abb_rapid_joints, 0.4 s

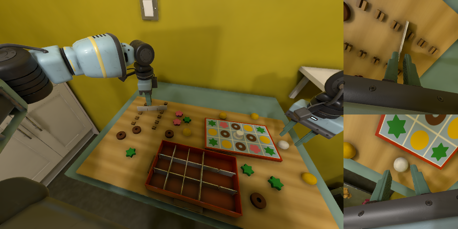R joints 132 49 -97 91 -84 90 -94, 566 -305 64, 0 0 -100, 71 71 0, 37. L joints 134 34 -103 74 101 -86 -31, 623 241 65, 0 0 -100, 94 33 0, 11. Torso joints 324. Base. Head 15 44. Camera 220 22 409, 70 19 -69, 27 -96 0
T_ROB_R: MoveAbsJ [131.6,49.2,-97.0,90.6,-84.0,89.8,-94.1], vmax, fine, tool0;
T_ROB_R: g_MoveTo 36.6;
T_ROB_L: MoveAbsJ [133.9,33.7,-102.9,74.3,100.9,-86.4,-31.3], vmax, fine, tool0;
T_ROB_L: g_MoveTo 10.7;
Set_torso [324.0];
Set_base [0.0,0.0,0.0];
Set_head [15.5,43.7];

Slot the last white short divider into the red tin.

T_ROB_R: MoveAbsJ [131.6,49.2,-97.0,90.5,-84.0,89.9,-94.1], vmax, fine, tool0;
T_ROB_L: MoveAbsJ [132.8,34.1,-103.1,75.6,99.7,-84.9,-30.5], vmax, fine, tool0;
Set_base [0.1,-0.2,0.0];
